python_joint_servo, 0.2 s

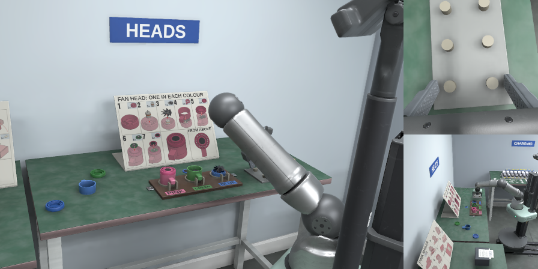R joints -14 51 -69 104 30 47 55, 424 -363 25, -19 -40 -90, -90 43 0, 98. Torso joints 382. Base. Camera -229 933 644, 56 -76 -32, -79 -61 6
arm.servo_j([-0.245, 0.897, -1.199, 1.818, 0.527, 0.814, 0.954])
arm.gripper.move(0.098)
torso.move(0.382)
base.move(0.000, 0.000, 0.000)

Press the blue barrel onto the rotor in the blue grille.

arm.servo_j([-0.251, 0.890, -1.210, 1.813, 0.518, 0.826, 0.955])
